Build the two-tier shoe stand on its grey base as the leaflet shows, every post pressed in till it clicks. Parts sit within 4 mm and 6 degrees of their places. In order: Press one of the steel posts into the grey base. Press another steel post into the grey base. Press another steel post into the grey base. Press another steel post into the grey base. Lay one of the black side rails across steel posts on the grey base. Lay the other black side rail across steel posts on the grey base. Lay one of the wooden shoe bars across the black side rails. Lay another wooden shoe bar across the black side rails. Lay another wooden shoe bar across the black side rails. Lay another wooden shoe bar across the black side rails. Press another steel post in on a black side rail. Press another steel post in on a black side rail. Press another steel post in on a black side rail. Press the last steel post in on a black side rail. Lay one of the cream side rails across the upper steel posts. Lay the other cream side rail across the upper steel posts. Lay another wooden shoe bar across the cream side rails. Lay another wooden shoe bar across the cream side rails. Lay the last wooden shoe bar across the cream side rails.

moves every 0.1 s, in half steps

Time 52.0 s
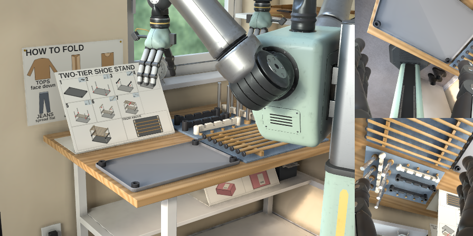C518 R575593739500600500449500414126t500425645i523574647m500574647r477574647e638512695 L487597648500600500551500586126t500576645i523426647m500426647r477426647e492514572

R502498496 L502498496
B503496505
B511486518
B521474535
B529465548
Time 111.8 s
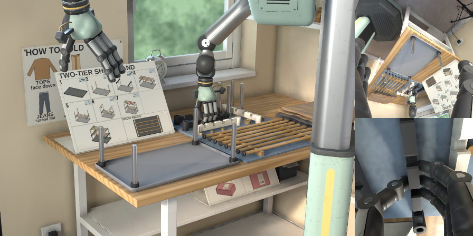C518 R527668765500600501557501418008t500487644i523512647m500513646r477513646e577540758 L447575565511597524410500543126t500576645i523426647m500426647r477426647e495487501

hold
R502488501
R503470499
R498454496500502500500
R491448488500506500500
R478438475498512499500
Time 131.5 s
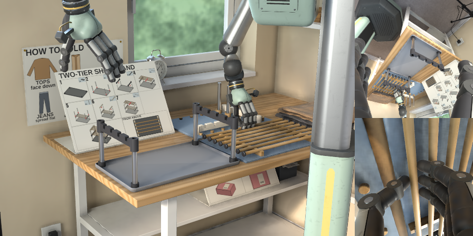C518 R566667748522593470553463424009t500486646i523513647m500513647r477513647e579530762 L447575565511597524410500543126t500576645i523426647m500426647r477426647e495487501

Rt500502499i500499500m500499500r500499500
Rt500513494i500494497m500494497r500494497
R501500498t500525486i500488494m500488494r500489494
Rt500532480i500483492m500483492r500484492
R501496498m500484493
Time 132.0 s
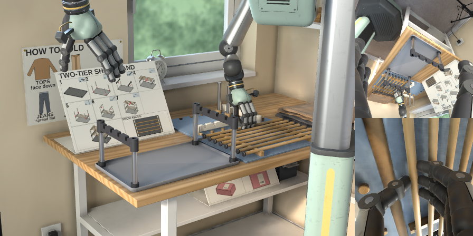C518 R566667748522593470553463424006t500488644i523511646m500512646r477512646e579530762 L447575565511597524410500543126t500576645i523426647m500426647r477426647e495487501

R501478498t500530482
R501454498r500484493
R503426499501500503500
R503402499502500504500
R503392499503500502500
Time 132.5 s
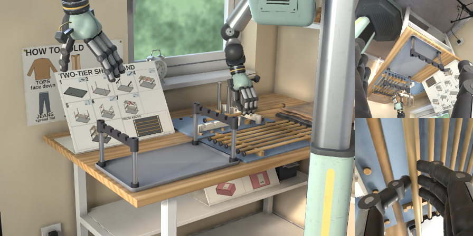C518 R566650748520594472554465423006t500488644i523511646m500512646r477512646e590520764 L447575565511597524410500543126t500576645i523426647m500426647r477426647e495487501

R501392498502500501500
R499390495502500501500
R496394488503500502500
R481410465503500502500
R466432440503500502500
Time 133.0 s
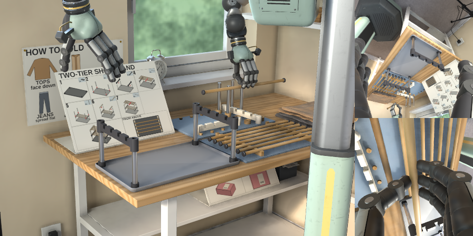C518 R563624743517595475554469422006t500488644i523511646m500512646r477512646e607509762 L447575565511597524410500543126t500576645i523426647m500426647r477426647e495487501

R452458420503500502500
R446480411502500501500
R443496405502500501500
R443504405503500502500e410516514
R446506407503500502500e400516507
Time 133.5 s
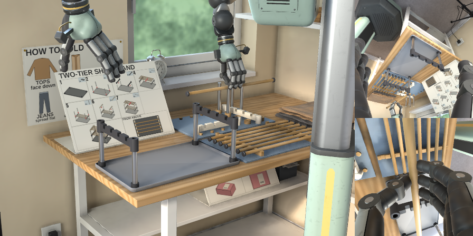C518 R548621719516596478555473421006t500488644i523511646m500512646r477512646e593512765 L447575565511597523410500543126t500576645i523426647m500426647r477426647e494487501

R444506408502500504500
R447510405501500503500
R445508406502500504500
R446508407
R445508406503500502500t500529483i500483492m500483492
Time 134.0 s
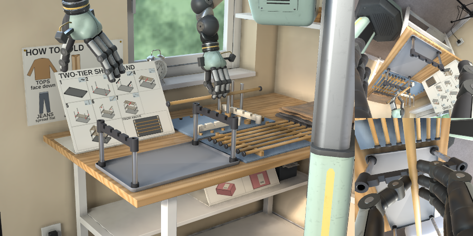C518 R532623694514597480555476420006t500488644i523511646m500512646r477512646e563520762 L447575565511597524410500543126t500576645i523426647m500426647r477426647e495487501

R445508409503500502500e382528452
R444508408502500504500e387524444
R444508408502500504500e394524436
R445508409502500504500e402524430
R447508410502500504500e411522423
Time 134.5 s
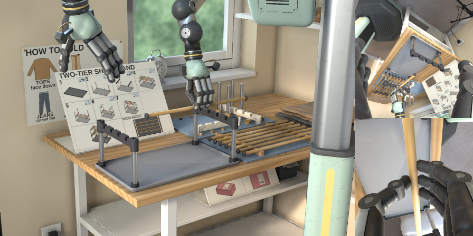C518 R516626669512598483556480420005t500488644i523511646m500511646r477512646e533527746 L447575565511597524410500543126t500576645i523426647m500426647r477426647e495487501

R447510410502500504500
R448512412502500504500
R453514423502500504500
R467516445
R481516465502500501500
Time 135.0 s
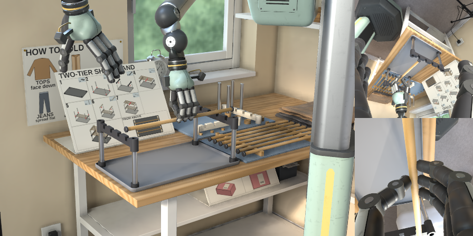C518 R503630650510598486556483419005t500488644i523511646m500511646r477512646e516533726 L447575564511597524409500543126t500576645i523426647m500426647r477426647e495487501

R492510486
R501502498
hold
R503498502499500502500
hold
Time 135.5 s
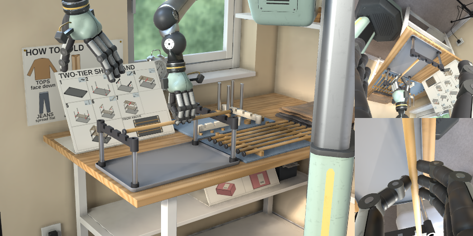C518 R502631648510599486556483419005t500488644i523511646m500511646r477512646e515534723 L447575565511597524410500543126t500576645i523426647m500426647r477426647e495487501

R502500501
R502512501500502500500
R502524504
R502526504
R502522504
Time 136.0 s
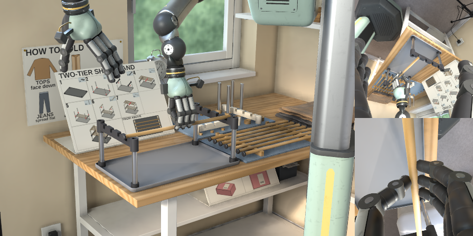C518 R502636649510599486556483419005t500488644i523511646m500511646r477512646e515536723 L447575565511597524409500543126t500576645i523426647m500426647r477426647e495487501

R503514502
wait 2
R502498501t500522488i500487494m500487494r500488495
Rt500508497i500495499m500496499r500496499
Rt500499500i500501500m500501500r500501500
R502498501
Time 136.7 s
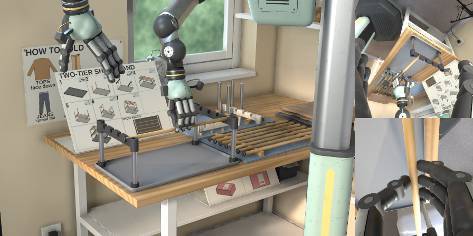C518 R502637649510599486556483419008t500487645i523512647m500512647r477513646e516537723 L447575565511597524410500543126t500576645i523426647m500426647r477426647e495487501

Rm500501500r500501500
R502496501t500500499i500501500
R501482503t500498500i500503500m500503500r500503500
R500462507t500493500i500507500m500507500r500507500
R507442516498500499500t500489500i500509500m500509500r500509500e498460522
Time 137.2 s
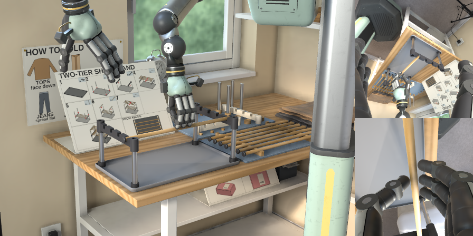C518 R502633649510599486556483419014t500484645i523516647m500516647r477516646e516535724 L447575564511597524410500543126t500576645i523426647m500426647r477426647e495487501

R518432527497500498500t500491500i500507500m500507500r500507500
R535442551497500498500
R549462574496500495500t500498500
R558484586496500495500
R562502591495500497500
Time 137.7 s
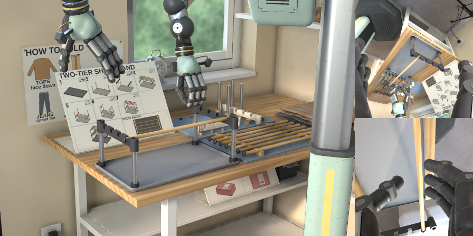C518 R511621664512598483555479419029t500476645i523522647m500523647r477523646e526526741 L447575565511597524410500543126t500576645i523426647m500426647r477426647e495487501

R563512589
R561516588497500498500
R560518590498500496500e594486557
R561518588498500496500e596480551
R560518587497500498500
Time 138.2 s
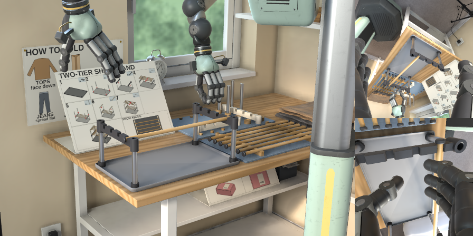C518 R528625688514597480554475420029t500476645i523522647m500523647r477523646e553523758 L447575565511597524410500543126t500576645i523426647m500426647r477426647e495487501

R561518588497500498500
R560518590497500498500
R559516589497500498500
R560516587497500498500
R560518587497498498500
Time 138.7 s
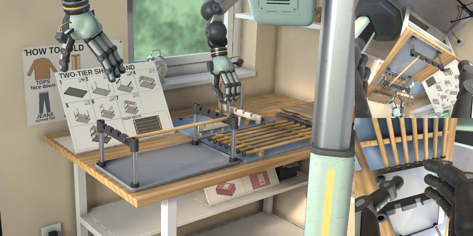C518 R544630712516596476554471421029t500476645i523522647m500523647r477523646e581518765 L447575565511597524410500543126t500576645i523426647m500426647r477426647e495487501

R560518587497498498500
R560520587498500496500
R559526584498500496500
R558538579497500498500
R552556569497500498500
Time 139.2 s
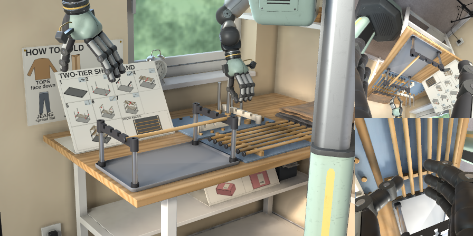C518 R561637735519594473554467422029t500476645i523522647m500523647r477523646e596515764 L447575565511597524410500543126t500576645i523426647m500426647r477426647e495487501

R545570557497500498500
R535580539497500498500e458530500
R524582522498500496500
R511566509
R510546499500500500500
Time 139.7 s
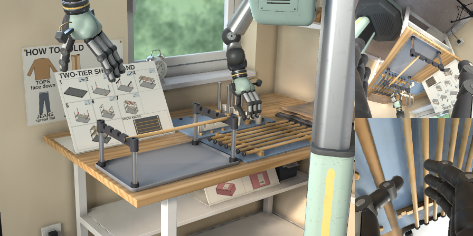C518 R569657744522593470553463424029t500476645i523522647m500523647r477523646e587523764 L447575565511597523410500543126t500576645i523426647m500426647r477426647e494487501

R504520498
R504504498
hold
hold
R504516493t500501500i500498500m500498500r500499500
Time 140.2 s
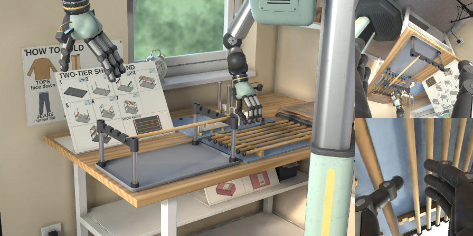C518 R569660744521593470553463424029t500476645i523522647m500523647r477523646e585525764 L447575565511597524410500543126t500576645i523426647m500426647r477426647e495487501

R507532488t500505500i500495500m500495500r500495500
R509534485i500495500
R506526490i500495500m500495500r500495500
R506514494500500500500t500504500i500495500m500495500r500495500
Rt500504500i500495500m500495500r500495500
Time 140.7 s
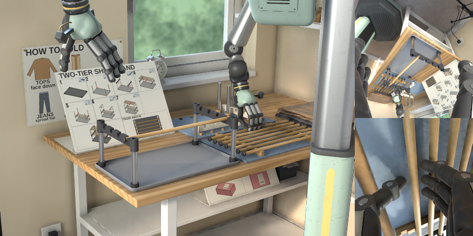C518 R571667742521593470553463424019t500481645i523517647m500517647r477517646e582530762 L447575565511597524410500543126t500576645i523426647m500426647r477426647e495487501

Rt500504500i500495500m500495500r500495500
Rt500504500i500495500m500495500r500495500
Rt500504500i500495500m500495500r500495500
R501500498t500504500i500494500m500495500r500495500
Rt500501500i500499500m500499500r500499500
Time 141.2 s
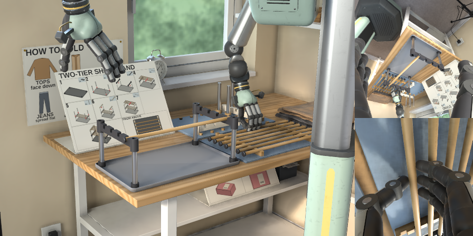C518 R571667742521593470553463424009t500485645i523511647m500511647r477511647e582530762 L447575565511597524410500543126t500576645i523426647m500426647r477426647e495487501

Rt500511495i500493497m500494497r500494497
R500496500t500522488i500488494m500488494r500488494
R500480500t500530482i500483491m500483492r500484492
R501458498
R503430499502500501500i500483492r500484493
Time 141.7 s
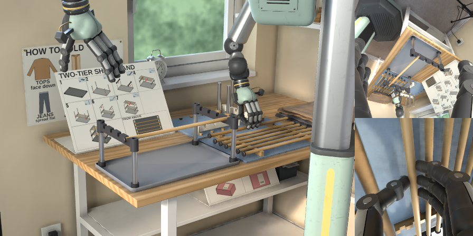C518 R571663742521593470553463424006t500487644i523510646m500510646r477510646e585527763 L447575565511597524410500543126t500576645i523426647m500426647r477426647e495487501

R503408499503500502500
R504398498503500502500t500528484m500483492
R502394497
R499392497502500501500
R497396493503500502500
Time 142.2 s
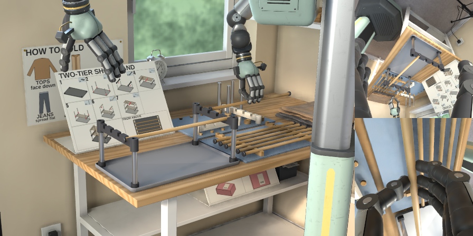C518 R570636741519594472554466423005t500487644i523510646m500510646r477510646e604511763 L447575565511597524410500543126t500576645i523426647m500426647r477426647e495487501

R482410475503500502500
R464426455503500502500
R447450438503500502500
R438476425
R432494419502500501500
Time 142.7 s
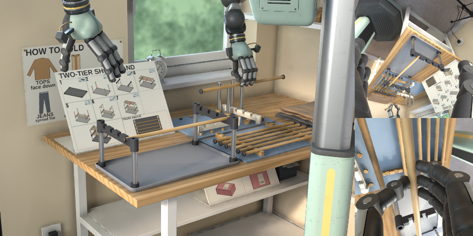C518 R560620729517596476554470422005t500487644i523510646m500510646r477510646e605509763 L447575565511597524410500543126t500576645i523426647m500426647r477426647e494487501

R432502419503500502500
R434506420503500502500e396522510
R434508420502500504500e387520502
R433508422502500504500e388526493
R435508419503500502500
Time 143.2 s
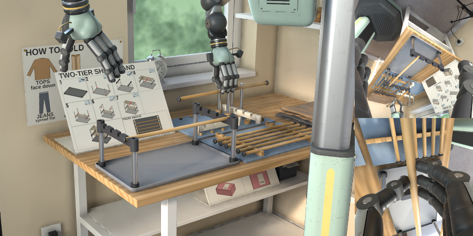C518 R540622708515597479555474421005t500487644i523510646m500510646r477510646e577516765 L447575565511597524410500543126t500576645i523426647m500426647r477426647e495487501

R432508419
R432508419502500504500
R434508420
R435508421502500504500
R435508421502500504500e397518443
